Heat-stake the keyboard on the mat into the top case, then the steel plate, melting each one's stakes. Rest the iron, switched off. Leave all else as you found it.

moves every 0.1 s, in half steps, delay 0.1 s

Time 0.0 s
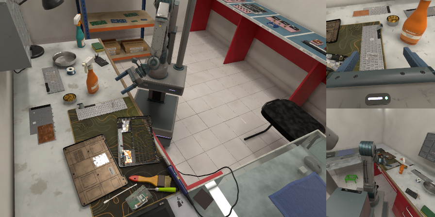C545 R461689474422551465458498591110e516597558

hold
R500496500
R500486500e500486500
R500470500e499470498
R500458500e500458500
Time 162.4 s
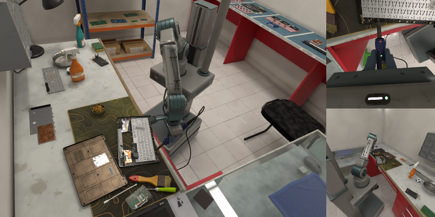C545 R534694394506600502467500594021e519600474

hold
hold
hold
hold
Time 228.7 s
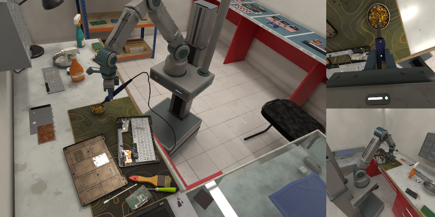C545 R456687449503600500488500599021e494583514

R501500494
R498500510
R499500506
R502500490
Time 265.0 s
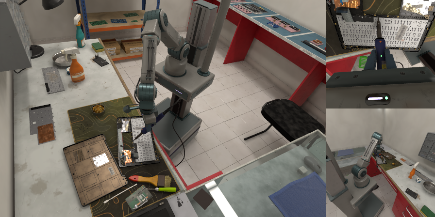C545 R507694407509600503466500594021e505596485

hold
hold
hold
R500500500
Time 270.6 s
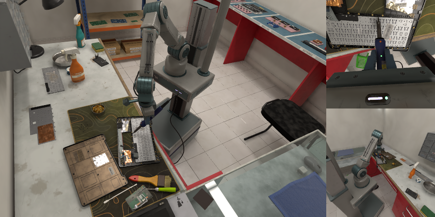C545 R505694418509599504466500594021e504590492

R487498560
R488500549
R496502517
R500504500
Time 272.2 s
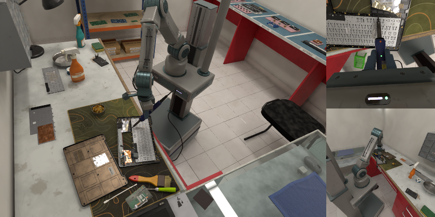C545 R503694427509600504466500594021e504586498

hold
hold
R500500500
hold
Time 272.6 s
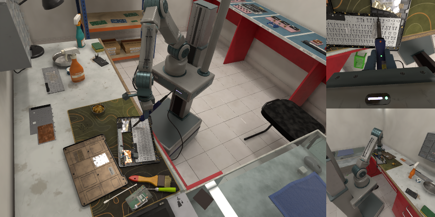C545 R503694427509600504466500594021e503586498

hold
hold
hold
hold
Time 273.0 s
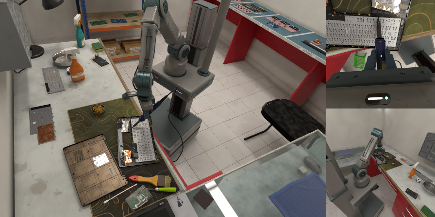C545 R503694427509600504466500594021e503586498

hold
R501500502
hold
hold
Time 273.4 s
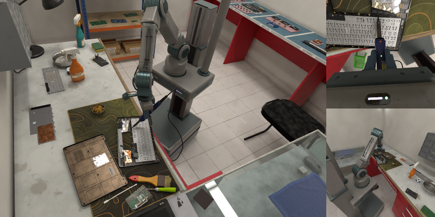C545 R503694427509600503466500594021e503586498

hold
R500496500
R499492506
R494494534
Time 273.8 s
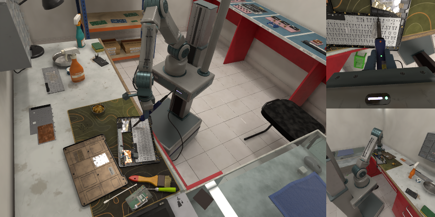C545 R503693427509599504466500594021e504586498

R489498559
R490500544
R497502515
R500504500
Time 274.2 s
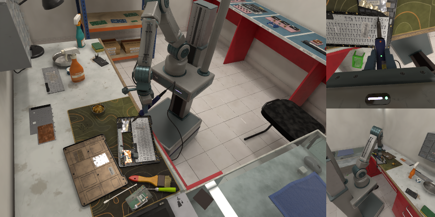C545 R501693435509599503466500594021e504582504

hold
R498502501
hold
hold
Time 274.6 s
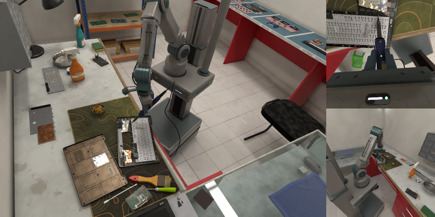C545 R502694435510599503466500594021e504582504

hold
hold
hold
hold
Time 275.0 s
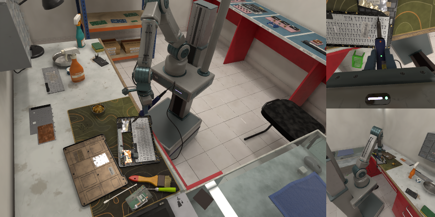C545 R502694435510599503466500594021e504582504

hold
R498496501
R498492501
hold
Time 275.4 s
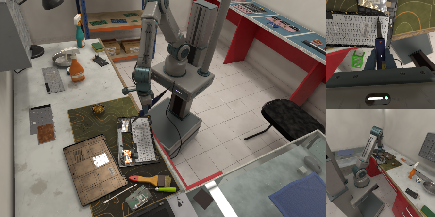C545 R501693435510599504466500594021e504582504

R500498500
R499502498
R500502500
R500502500
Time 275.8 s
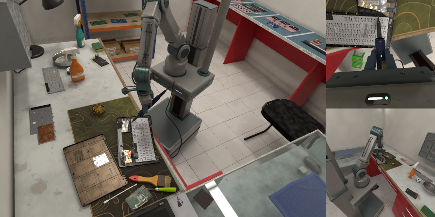C545 R501693435509599504466500594021e504582504

R500502500
R500502500
hold
hold
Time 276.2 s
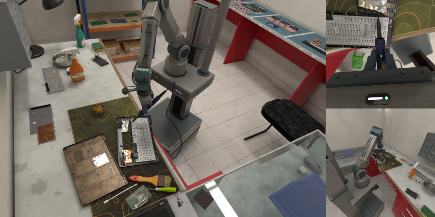C545 R501694435509600503466500594021e504582504

hold
hold
hold
hold
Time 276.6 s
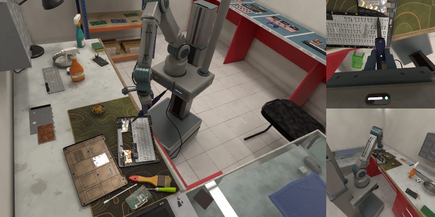C545 R501694435509600504466500594021e504582504

hold
hold
hold
hold
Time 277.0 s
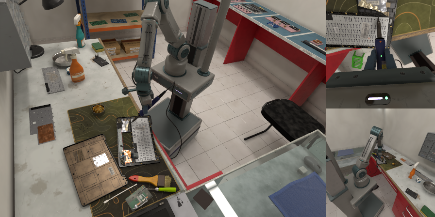C545 R501694435509600504466500594021e504582504

hold
hold
hold
hold
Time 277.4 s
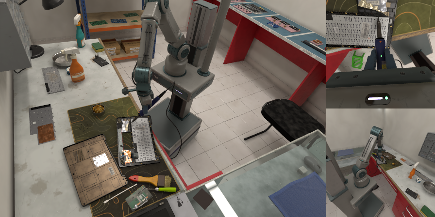C545 R501694435509600504466500594021e504582504

hold
hold
hold
hold
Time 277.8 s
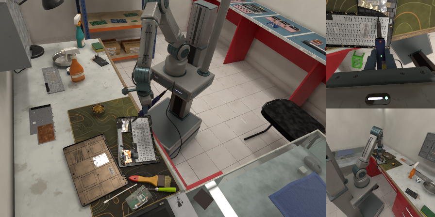C545 R501694435509599504466500594021e504582504

R500496500
R499492506
R493492529
R489498550
R492502540
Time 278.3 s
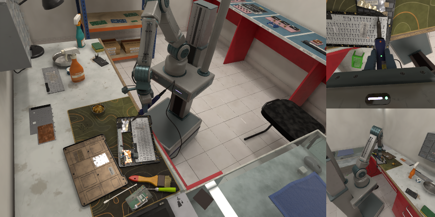C545 R501693438509600503466500594021e504581506

R497504515
hold
R500502500
R500502500
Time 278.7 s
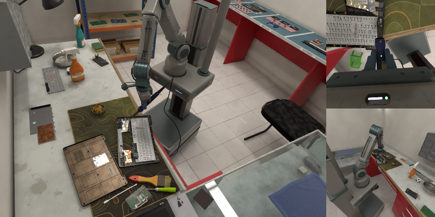C545 R500693443509599503466500594021e505579509

hold
hold
hold
hold
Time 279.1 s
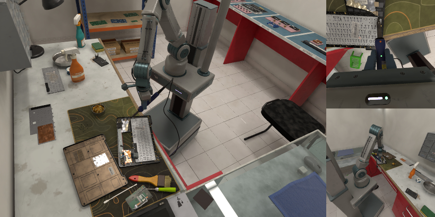C545 R500694443509600503466500594021e505579509

hold
hold
hold
hold
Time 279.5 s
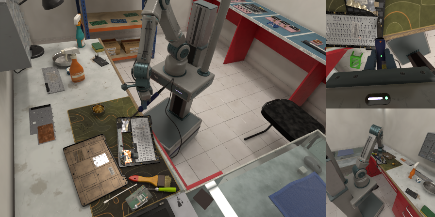C545 R500694443509600503466500594021e505579509

hold
hold
hold
hold
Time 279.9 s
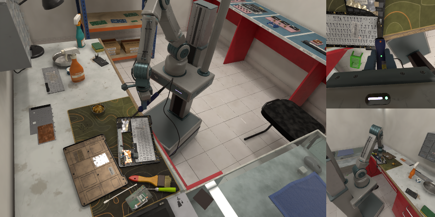C545 R500694443509600503466500594021e505579509

hold
hold
hold
R500500500
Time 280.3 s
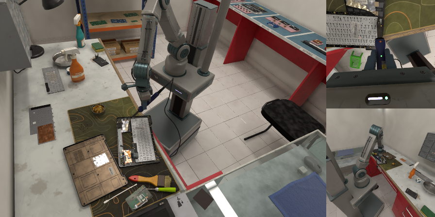C545 R500694443509599504466500594021e505579509

hold
hold
hold
hold
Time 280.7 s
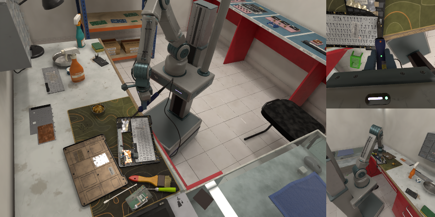C545 R500694443509600504466500594021e505579509

hold
hold
hold
R500496500
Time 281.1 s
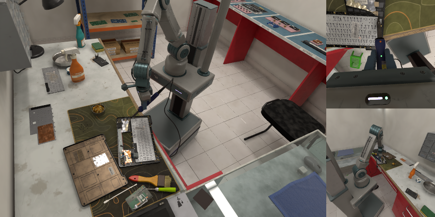C545 R500694443509599503466500594021e505579509

R498490501
R489482506
R479476512
R467476520
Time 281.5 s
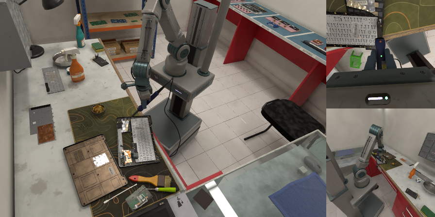C545 R498691444509599504466500594021e505578511

R458480524
R464486522
R474492516
R488496507
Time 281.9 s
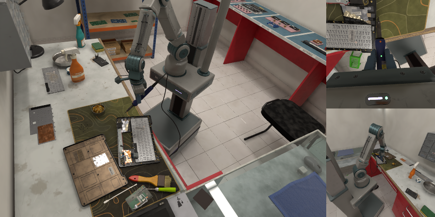C545 R490688448510599503466500594021e504577516

hold
hold
hold
hold
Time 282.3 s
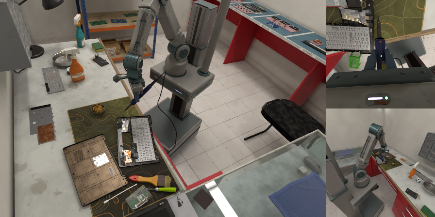C545 R489687449509599503466500594021e504577516

hold
hold
hold
hold
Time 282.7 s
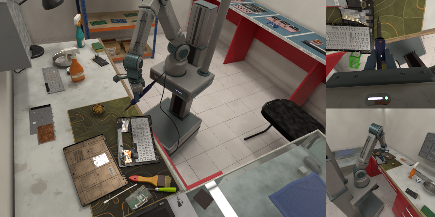C545 R489687449509599503466500594021e504577516

hold
hold
hold
hold
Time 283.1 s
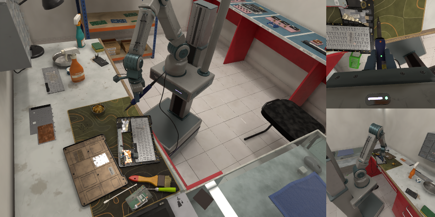C545 R489687449510599503466500594021e504577516

hold
hold
hold
hold
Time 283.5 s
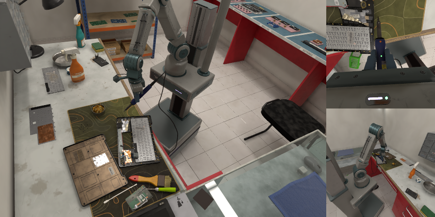C545 R489687449510599503466500594021e504577516

hold
hold
hold
R498486507501502502500
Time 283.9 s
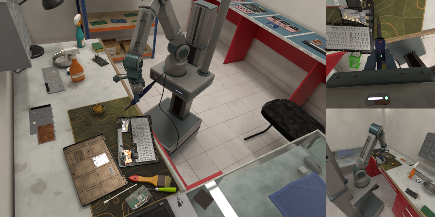C545 R489687449510599503466500594021e504577516

R492476519503504503500
R479484551505510509500
R465500580508516516500
R459506598511518520500
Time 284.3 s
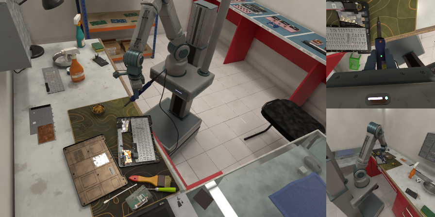C545 R486685456504600505472496596021e510573521

R459508604512520521500
R457508605512522521500
R459508604512520521500
R459508604512520521500
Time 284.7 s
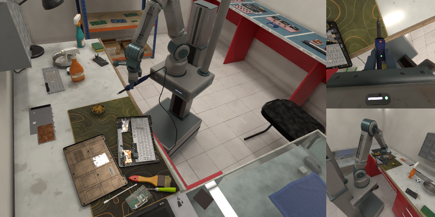C545 R478686476492599513486486598021e516569526

R457508605512520521500
R457508605511520520500
R459506604509520521500
R460506606511520522500
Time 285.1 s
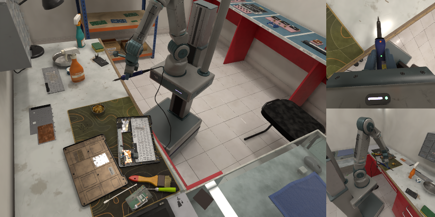C545 R468688502478595524506476597021e521567531

R460506606512520521500
R459508604512522521500
R459508604512522521500
R459506604512520521500
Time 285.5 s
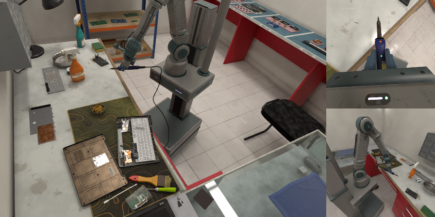C545 R459690525468588536525471592021e520567533

R457504605512520521500
R460506606512520521500
R460506606511520522500
R460506606511520522500
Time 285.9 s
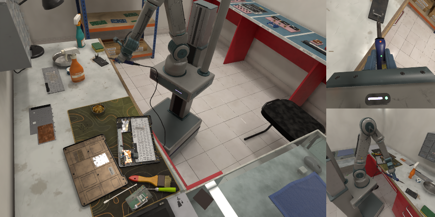C545 R450692548462579548544469585021e513569534

R460506606512520521500
R460504600512520521500
R464504592511518520500
R473502568509512514500
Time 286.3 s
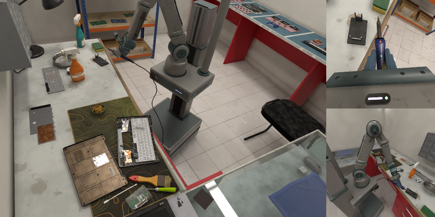C545 R442693570458568560560471574021e503573536

R482500544505508509500
R492500519504504505500
hold
hold
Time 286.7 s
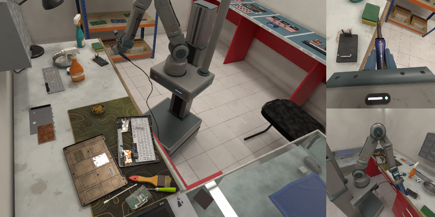C545 R439693578458563565566472570021e499575537

R500498500
hold
hold
hold
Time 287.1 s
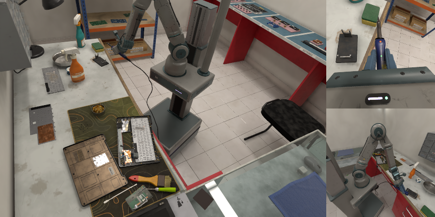C545 R439693578458563565566472570021e499575537

hold
hold
hold
hold
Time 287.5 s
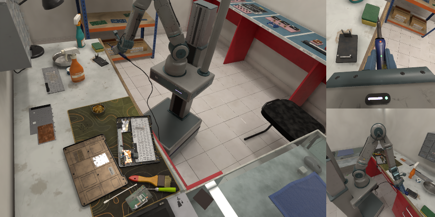C545 R439693578458563565566472570021e499575537

hold
hold
R493502498
R483506496
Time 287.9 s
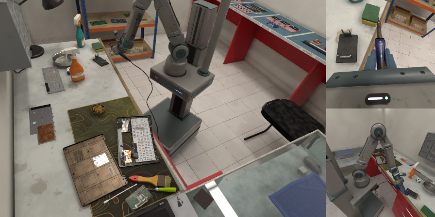C545 R439693578458563565566472570021e499575536

R470510489
R459512485
R450514484
R448516484
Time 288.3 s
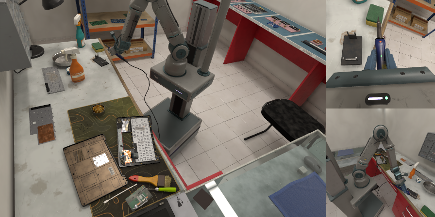C545 R431696576458563565566472570021e493579534

R449516482
R449516482
R449516482498500501500
R453516484
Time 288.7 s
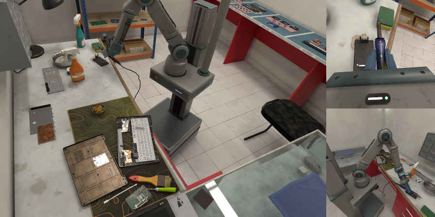C545 R420700572458563565566472570021e485584532

R464518488
R475518492
R488520495
R497520497
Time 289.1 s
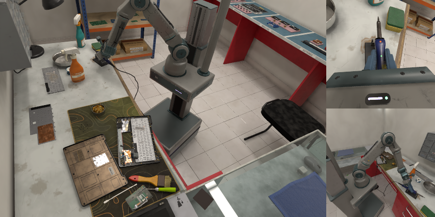C545 R413704570458563565566473570021e480589530

R499518498
R498516501499504498500
R497510500499512498500
R497502497500516500500
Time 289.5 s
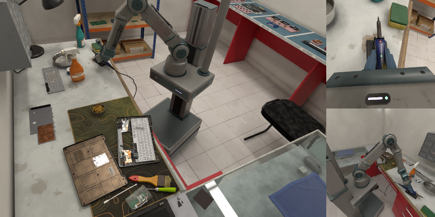C545 R413707570459564566567472568021e478592530

R495502494500518500500
R496502495500520500500
R493502495500520500500
R493502495500520500500
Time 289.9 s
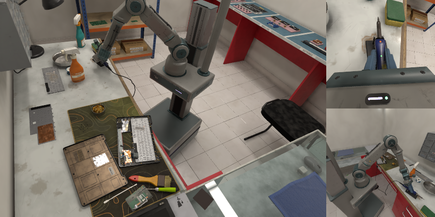C545 R412708569469563571576472558021e476594529

R495502497500520500500
R496500495500520500500
hold
R499502498500502500500
